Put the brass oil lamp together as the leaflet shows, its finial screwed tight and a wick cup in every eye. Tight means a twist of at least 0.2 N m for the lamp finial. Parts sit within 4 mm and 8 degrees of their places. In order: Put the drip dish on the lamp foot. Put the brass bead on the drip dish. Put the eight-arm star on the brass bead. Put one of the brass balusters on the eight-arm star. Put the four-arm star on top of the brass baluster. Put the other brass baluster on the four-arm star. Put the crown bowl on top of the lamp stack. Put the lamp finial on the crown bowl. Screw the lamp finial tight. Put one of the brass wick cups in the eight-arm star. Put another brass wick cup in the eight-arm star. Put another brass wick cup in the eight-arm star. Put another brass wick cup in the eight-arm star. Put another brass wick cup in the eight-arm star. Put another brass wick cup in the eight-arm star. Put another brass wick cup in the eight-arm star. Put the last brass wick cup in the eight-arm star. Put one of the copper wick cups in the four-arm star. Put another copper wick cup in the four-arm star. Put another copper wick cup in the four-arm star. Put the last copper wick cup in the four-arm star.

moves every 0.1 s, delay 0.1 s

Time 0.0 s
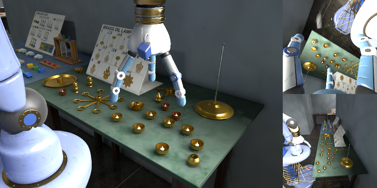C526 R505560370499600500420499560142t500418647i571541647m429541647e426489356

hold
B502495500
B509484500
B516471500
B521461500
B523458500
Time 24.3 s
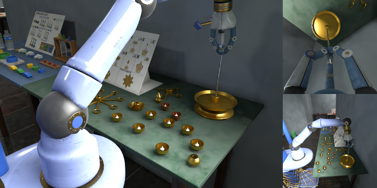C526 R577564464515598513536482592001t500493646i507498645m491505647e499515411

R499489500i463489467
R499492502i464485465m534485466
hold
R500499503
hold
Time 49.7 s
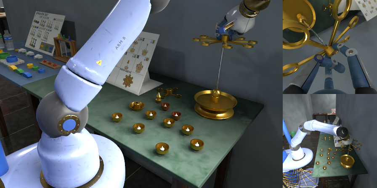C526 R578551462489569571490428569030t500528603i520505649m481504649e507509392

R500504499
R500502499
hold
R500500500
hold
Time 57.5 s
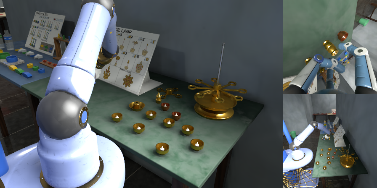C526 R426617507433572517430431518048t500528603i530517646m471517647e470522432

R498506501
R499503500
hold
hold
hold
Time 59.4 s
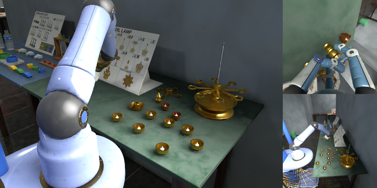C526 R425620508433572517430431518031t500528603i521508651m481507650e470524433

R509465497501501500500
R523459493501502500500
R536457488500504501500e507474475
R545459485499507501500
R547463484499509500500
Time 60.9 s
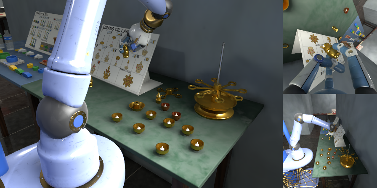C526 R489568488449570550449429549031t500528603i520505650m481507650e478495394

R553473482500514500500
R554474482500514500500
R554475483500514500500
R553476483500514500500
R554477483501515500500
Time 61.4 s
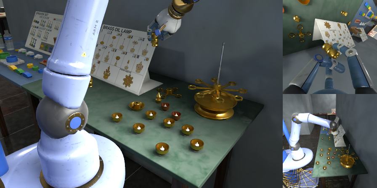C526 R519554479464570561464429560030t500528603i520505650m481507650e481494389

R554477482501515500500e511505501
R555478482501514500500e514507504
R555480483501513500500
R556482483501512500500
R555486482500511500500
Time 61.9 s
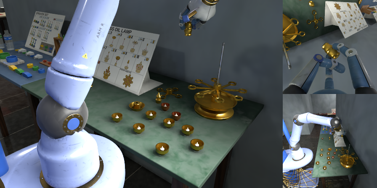C526 R549542470480570569481428567031t500528603i520505650m481507650e489498389

R552493484500508500500
R546500486501505500500
R535509490501503500500
R523515493501502499500
R511515497
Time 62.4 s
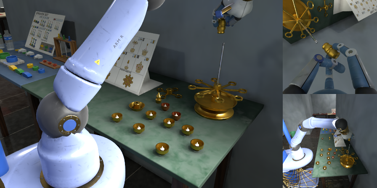C526 R575540462488570571490428569031t500528603i520505650m481507650e506508391

R503511498
R500505499
hold
hold
R499500501
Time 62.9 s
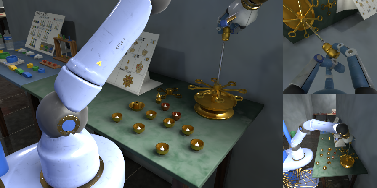C526 R578545461490569571490428569030t500528603i520505650m481507650e507509391

R498502501
R498505501
R499507500
R499508500
R500508500
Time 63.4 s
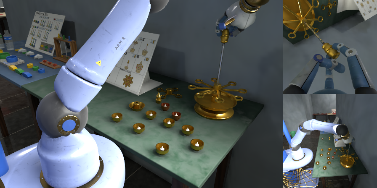C526 R577548461490569571490428569030t500528603i520505650m481507650e506509391

R500506500
R500504500
hold
hold
hold
hold
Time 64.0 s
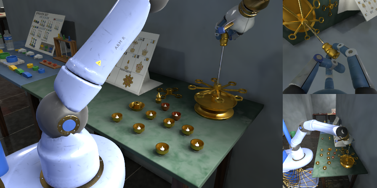C526 R577551462490569571490428569031t500528603i520505650m481507650e506508391

R500504499
R500510500
R501519500
R501527500
R500536500
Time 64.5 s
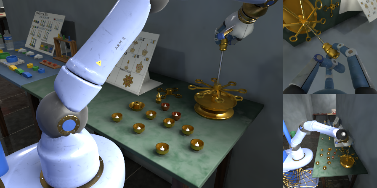C526 R578557462490569571490428569031t500528603i520505650m481507650e506509391

R500542500
R500544500
R500542500e506508507
R500537500
R500531500
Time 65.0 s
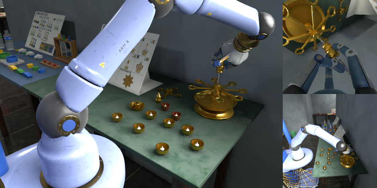C526 R577579462490569571490428568030t500528603i520505650m481506650e509512393

R500525500
R500519500
R500513500
R500508500
R500503500
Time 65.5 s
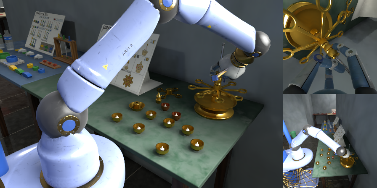C526 R577590462490569571490428569030t500528603i520506650m481506650e512515395

hold
hold
Ri512507500m488507500
Ri510506499m490506499
Ri510505499m490505499
Ri508506499m491506499
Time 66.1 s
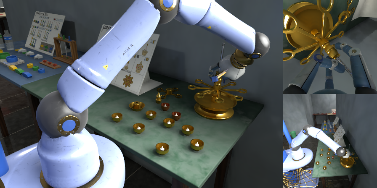C526 R578591462490569571490428569042t500528603i527511650m473511649e512515395

Ri503504499m497505499
Ri500504499m500504499
Ri498502499m502502499
Ri499502499
Ri500501499m501501499
hold
Ri500500499
hold
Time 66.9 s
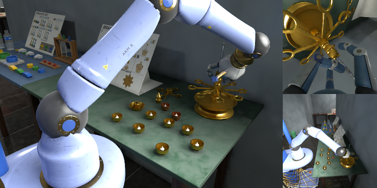C526 R577591462490569571490428569048t500528603i530517647m471517647e512515395

R500499499
R500496496
R501492491
R502485484
R501480479
R494479479
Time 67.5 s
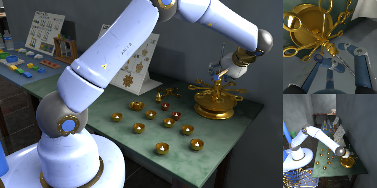C526 R578587458490569571490428569048t500528603i529517647m471517647e511513393

R485482483500501501500
R471488493500502501500
R461495504499503500500
R455504518499505500500
R455513528499506500500
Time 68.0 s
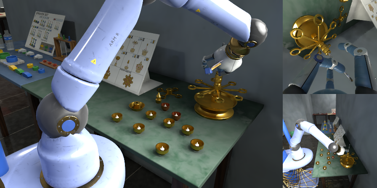C526 R567580452492569572492428569048t500528603i529517647m471517647e500503387

R458520536499506500500
R463523540499506500500
R468525542499506500500
R471528543499506501500e494505522
R474530544499507500500
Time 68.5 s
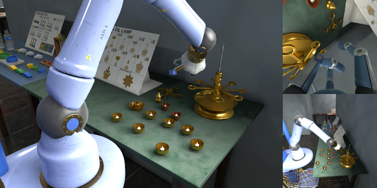C526 R546590471501571571500429571048t500528603i529517647m471517647e489498391

R476531543499506500500
R481531537500505500500
R486530532500504500500
R491526524
R494522517
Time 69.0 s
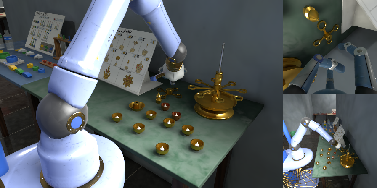C526 R535607491507572569508431572048t500528603i529517647m471517647e491505404

R499515510501501499500
R501509506
R501504502
hold
R500500500
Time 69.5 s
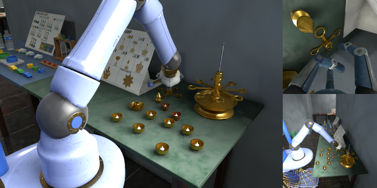C526 R533614496508572569508430571048t500528603i529517647m471517647e493510409

hold
hold
R501503501
R501508502
R502514504
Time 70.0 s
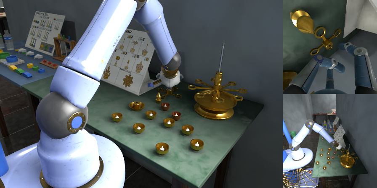C526 R533615497508572569508430571048t500528603i529517647m471517647e494510410

R502518506
R502518507
R501515506
R500510504
R500506503
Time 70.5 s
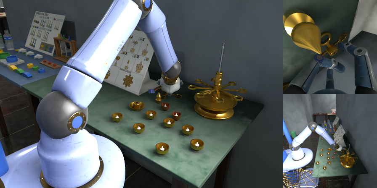C526 R534624500508572569508430571048t500528603i529517647m471517647e497516415

R500503501
hold
hold
hold
Ri491495500m509495500
Ri491495502m509495502
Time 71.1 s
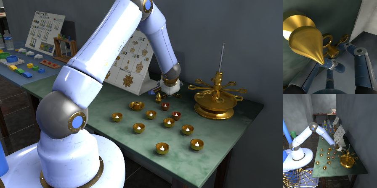C526 R534625500508572569508430571048t500528603i529517647m471517647e497517416

Ri491495502m509494502
Ri489494500m511494500
Ri487493498m513492497
R500500500i486493497m515492496
Ri485493496m515493495
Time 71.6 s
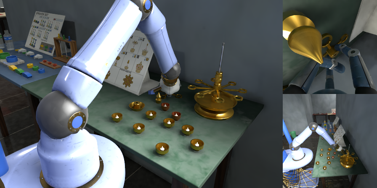C526 R534625500508572569508430571033t500528603i521511650m481509649e497517416

hold
Rm514496495
Rm514497495
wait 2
R500496500
R500489499
R501476499
R503464499
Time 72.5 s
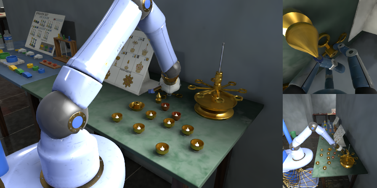C526 R534623500508572569508430571031t500528603i520506650m481506649e496516415

R509453498
R515447494
R522448488
R527453481
R530462476
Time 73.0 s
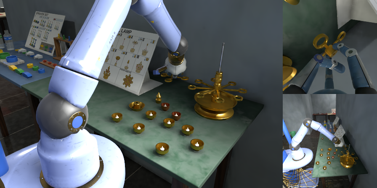C526 R540599498508572569508430571030t500528603i520505650m481506650e490506406

R529472474
R525481477
R519487481
R513491487
R508495492
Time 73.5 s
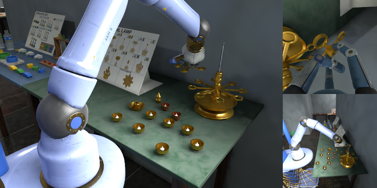C526 R554585486508572569508430571030t500528603i520505650m481506650e490502399

R504498496499500500500
hold
hold
hold
R500495500e499496503
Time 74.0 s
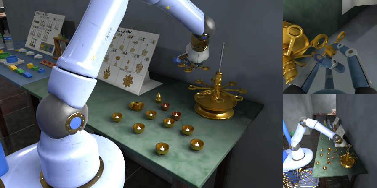C526 R556584483508572569508431572030t500528603i520505650m481506650e491502399

R500488500e499490502
R499482500e499483501
R500476500e499479500
R500473500e499477499
R500474499e499478499
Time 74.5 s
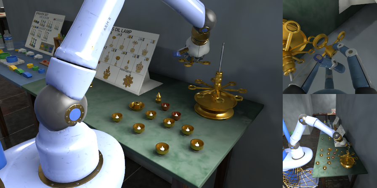C526 R556577484508572569508431572030t500528603i520505650m481506650e490496399

R500477499e500479500
R500479500e501480500
R500480500e501480500
R500480500e501480500
R500480500e500480500
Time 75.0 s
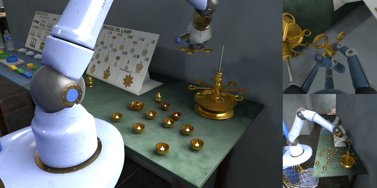C526 R556565484508572569508431572030t500528603i520505650m481506650e490484399

R500480499e500480500
R499480499e500480500
R499481500e501480501
R500485500e502481502
R500492500e502489501
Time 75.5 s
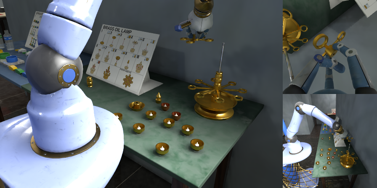C526 R556554484508572569508431572030t500528603i520505650m481506650e490474399

Re501497500
hold
hold
hold
hold
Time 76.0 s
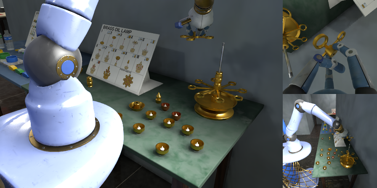C526 R556553484508572569508431572030t500528603i520505650m481506650e491471399

B499499500
B497498500
hold
hold
hold
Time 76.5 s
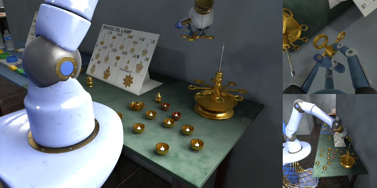C526 R556552482508572569508431572030t500528603i520505650m481506650e490471398

hold
hold
hold
hold
R503497497
R506493493500501500500
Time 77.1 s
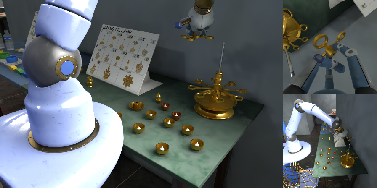C526 R556553483508572569508431572030t500528603i520505650m481506650e490471399

R511487487501503500500
R517482481501506500500
R524479473501509500500
R528479468502512500500
R528488468502512500500
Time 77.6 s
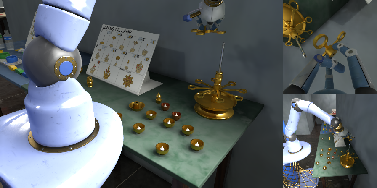C526 R565544473516571569516430569030t500528603i520505650m481506650e490469394

R526498472501510499500
R519509480501507499500
R513514487501505500500
R506513493
R502509498
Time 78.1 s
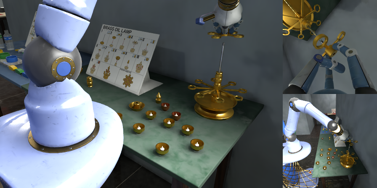C526 R576547461526569567525428565030t500528603i520505650m481506650e492468391

hold
R500501499
hold
hold
R499500500500502499500
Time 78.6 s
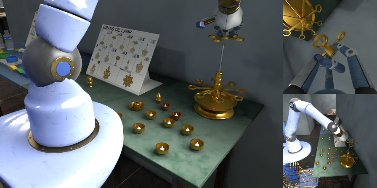C526 R576549461526569567525428565030t500528603i520505650m481506650e493469391

R498501500500504499500
R497503500500506500500
R497505501500507500500
R498509500500506500500
R499511500
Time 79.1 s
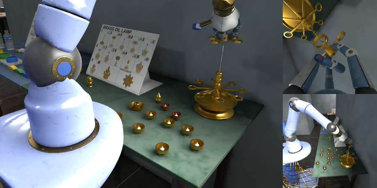C526 R576551461532569564531428562030t500528603i520505650m481506650e491468391

R500510500
R500505500
hold
R500500499
hold
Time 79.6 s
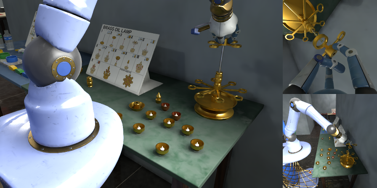C526 R576554461533569564532428562030t500528603i520505650m481506650e492468391

hold
R500505500
R500512499
R500524499
R500534500e515512508
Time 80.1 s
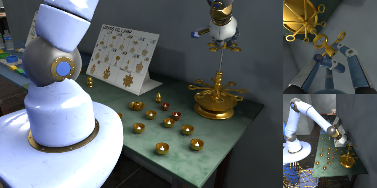C526 R576558461533569564532428562030t500528603i520505650m481506650e493469392

R501539500e518514510
R501539500
R500533499
R500525499
R500516499
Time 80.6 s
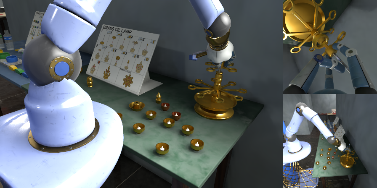C526 R576578461533570564532428562030t500528603i520505650m481506649e502476396

R500510499
R500504500
hold
hold
Ri513507501m488507501
Ri511506500m490506499
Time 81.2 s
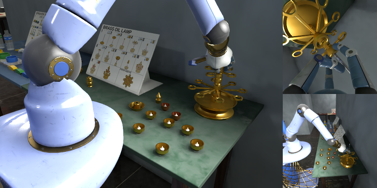C526 R576581461533569564532428562030t500528603i520506650m481506649e504478397

Ri511506499m491505498
R500500500i507506499m491506499
Ri501505498m496505499
Ri499504498m499504499
Ri498502498m501502499
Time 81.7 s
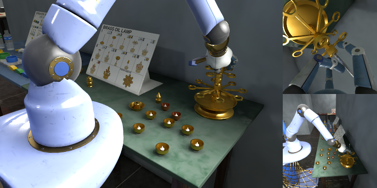C526 R576582461533570564532428562049t500528603i532514649m469514648e504479397

Rm501501499
hold
Ri500501499
hold
Rm500501500
hold
R499497497
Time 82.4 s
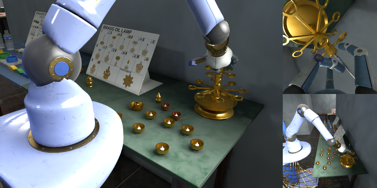C526 R576582461533570564532428562048t500528603i530517647m471517647e504479397

R496492493
R493485487
R490480483
R485479485
R479481491
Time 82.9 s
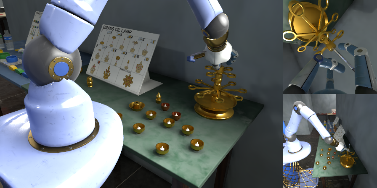C526 R572575455533569564532428562048t500528603i530517647m471517647e500474393

R471486504
R466492516
R466499524
R470503526
R476505524
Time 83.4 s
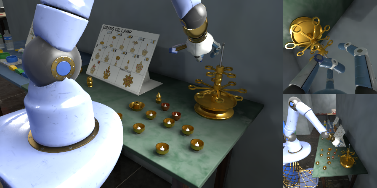C526 R556570461533570564532428562048t500528603i530517647m471517647e489467391

R482504519
R489504513
R494502508
R497501504
hold
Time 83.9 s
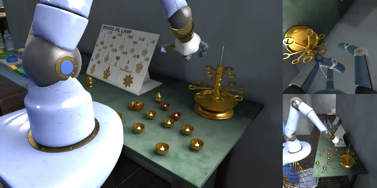C526 R549572469533570564532428562048t500528603i530517647m471517647e486467395

hold
hold
B503502500
B511508500
B519514500
B523516499
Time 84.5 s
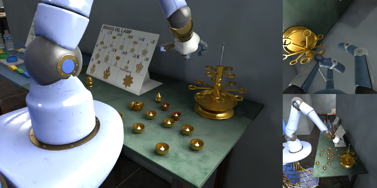C526 R549572472533570564532428562048t500528603i530517647m471517647e486467398

B519513499
B510507500
hold
hold
hold
